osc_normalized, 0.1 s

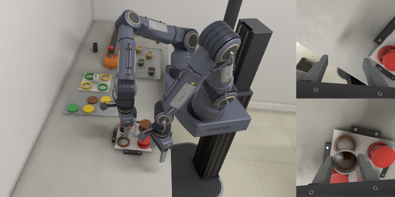R 424 149 97, -1 0 -100, 1 -100 0, 47. L 319 293 95, 0 0 -100, 26 -97 0, 66. Base. Camera 587 934 962, -23 -73 -65, -97 24 8

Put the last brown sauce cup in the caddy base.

[0.000, 0.007, -0.013, 0.000, 0.000, 0.000, 0.18, 0.000, 0.000, 0.000, 0.000, 0.000, 0.000, -0.20, 0.000, 0.000, 0.000]
